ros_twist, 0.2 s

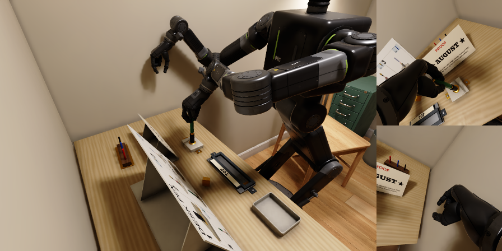R 507 -327 268, 0 0 -100, 100 0 0, 12, tips 15 28 125, 15 65 125, 6 44 75, -10 40 66, -21 39 59. L 422 -48 146, 0 -1 -100, -98 -19 0, 6, tips 15 -35 124, 23 -57 125, 6 -57 125, -10 -42 56, -22 -41 51. Base. Camera 595 684 633, -17 -80 -57, -97 23 -3

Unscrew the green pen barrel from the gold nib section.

right_twist: {linear: {x: 0.000, y: 0.000, z: 0.000}, angular: {x: 0.00, y: 0.00, z: 0.00}}
right_gripper: {position: 0.011}
right_thumb: {thumb_x: 0.000, thumb_y: 0.000, thumb_z: 0.000}
right_index: {index_x: 0.000, index_y: 0.000, index_z: 0.000}
right_middle: {middle_x: 0.000, middle_y: 0.000, middle_z: 0.000}
right_ring: {ring_x: 0.000, ring_y: 0.000, ring_z: 0.000}
right_little: {little_x: 0.000, little_y: 0.000, little_z: 0.000}
left_twist: {linear: {x: 0.002, y: -0.003, z: -0.001}, angular: {x: -0.04, y: 0.00, z: 1.80}}
left_gripper: {position: 0.000}
left_thumb: {thumb_x: -0.001, thumb_y: 0.022, thumb_z: 0.007}
left_index: {index_x: 0.002, index_y: -0.011, index_z: 0.001}
left_middle: {middle_x: 0.001, middle_y: -0.012, middle_z: 0.008}
left_ring: {ring_x: 0.000, ring_y: 0.000, ring_z: 0.000}
left_little: {little_x: 0.000, little_y: 0.000, little_z: 0.000}
cmd_vel: {linear: {x: 0.000, y: 0.000}, angular: {z: 0.00}}
